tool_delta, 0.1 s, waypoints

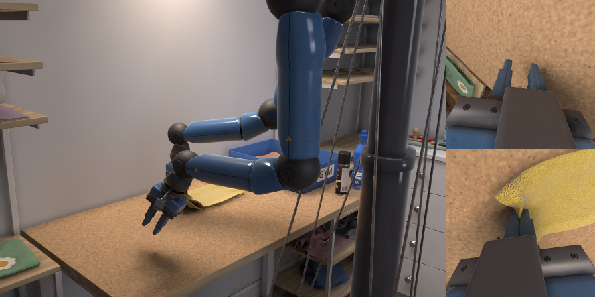R -134 565 1504, 3 99 12, 72 -11 69, 5. L -192 543 1194, -46 86 21, 78 50 -37, 29. Base. Camera 615, 0 26 97, 100 -1 0

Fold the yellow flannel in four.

R501516487519500501499 L499500501501500500500 B500500500
